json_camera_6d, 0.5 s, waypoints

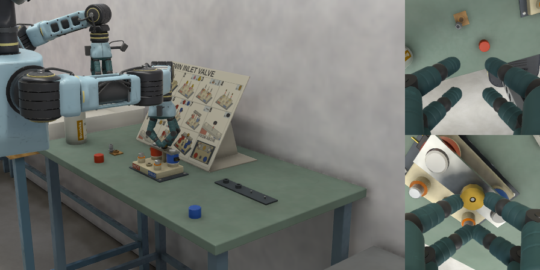R -124 25 1724, 0 98 18, 99 3 -13, 17, tips 17 -16 130, 19 18 131, -19 5 126, -19 -5 126. L -331 -173 1824, 1 96 27, 35 25 -90, 24, tips 19 20 131, 19 -20 131, -19 -19 131, -19 19 131. Base. Camera 1354, -1 -96 -27
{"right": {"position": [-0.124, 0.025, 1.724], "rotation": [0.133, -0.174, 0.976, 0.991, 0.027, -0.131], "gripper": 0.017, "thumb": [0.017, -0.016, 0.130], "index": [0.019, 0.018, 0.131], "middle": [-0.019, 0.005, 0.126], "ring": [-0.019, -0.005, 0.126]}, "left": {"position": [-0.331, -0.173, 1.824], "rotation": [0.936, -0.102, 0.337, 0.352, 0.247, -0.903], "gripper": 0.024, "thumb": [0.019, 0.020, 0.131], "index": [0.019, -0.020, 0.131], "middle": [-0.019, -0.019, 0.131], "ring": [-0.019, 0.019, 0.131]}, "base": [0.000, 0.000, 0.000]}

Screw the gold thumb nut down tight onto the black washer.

{"right": {"position": [-0.135, 0.023, 1.730], "rotation": [0.764, -0.090, 0.639, 0.642, 0.203, -0.739], "gripper": 0.000, "thumb": [0.018, 0.015, 0.112], "index": [0.018, -0.028, 0.100], "middle": [-0.019, -0.026, 0.103], "ring": [-0.019, 0.025, 0.103]}, "left": {"position": [-0.331, -0.173, 1.823], "rotation": [0.936, -0.102, 0.337, 0.352, 0.248, -0.902], "gripper": 0.024, "thumb": [0.019, 0.020, 0.132], "index": [0.019, -0.020, 0.131], "middle": [-0.019, -0.019, 0.131], "ring": [-0.019, 0.019, 0.131]}, "base": [0.000, 0.000, 0.000]}
